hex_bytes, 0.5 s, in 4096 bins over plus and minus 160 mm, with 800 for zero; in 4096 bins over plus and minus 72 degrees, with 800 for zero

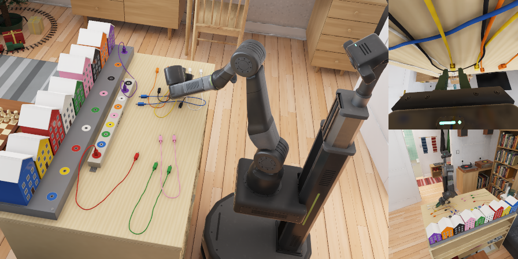R 32 1071 1417, 20 64 74, -96 0 26, 24. Base. Camera 1962, 5 70 71, 100 -7 0

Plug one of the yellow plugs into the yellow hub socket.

8297FF84E800800800FFF800800800
